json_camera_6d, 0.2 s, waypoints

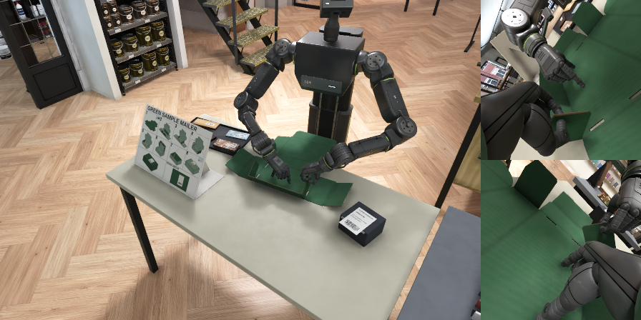R 184 83 1511, 6 79 61, 81 32 -49, 54, tips 12 -8 104, 12 80 106, 5 37 53, -8 34 48, -18 34 44. L 274 96 1396, -12 87 48, 90 30 -31, 0, tips 13 -32 90, 16 -43 92, 6 -38 53, -9 -35 47, -18 -35 43. Base. Camera 1023, -5 -78 -62
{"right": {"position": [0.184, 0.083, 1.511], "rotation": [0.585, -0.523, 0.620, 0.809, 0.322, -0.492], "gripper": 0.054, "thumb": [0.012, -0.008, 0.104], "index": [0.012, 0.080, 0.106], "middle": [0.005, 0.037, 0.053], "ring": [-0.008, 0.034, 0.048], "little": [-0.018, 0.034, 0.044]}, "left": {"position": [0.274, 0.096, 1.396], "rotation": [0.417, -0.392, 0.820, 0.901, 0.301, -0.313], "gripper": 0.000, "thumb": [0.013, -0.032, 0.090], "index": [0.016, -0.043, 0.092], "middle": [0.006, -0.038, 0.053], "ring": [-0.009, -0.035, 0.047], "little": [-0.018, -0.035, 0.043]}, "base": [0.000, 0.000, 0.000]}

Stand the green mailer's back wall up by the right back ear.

{"right": {"position": [0.183, 0.092, 1.520], "rotation": [0.585, -0.527, 0.617, 0.809, 0.331, -0.485], "gripper": 0.039, "thumb": [0.012, 0.001, 0.106], "index": [0.012, 0.077, 0.107], "middle": [0.005, 0.038, 0.053], "ring": [-0.008, 0.034, 0.047], "little": [-0.018, 0.034, 0.044]}, "left": {"position": [0.288, 0.096, 1.425], "rotation": [0.412, -0.343, 0.844, 0.898, 0.307, -0.314], "gripper": 0.000, "thumb": [0.017, -0.047, 0.080], "index": [0.020, -0.028, 0.080], "middle": [0.006, -0.038, 0.053], "ring": [-0.009, -0.035, 0.047], "little": [-0.018, -0.035, 0.043]}, "base": [0.000, 0.000, 0.000]}
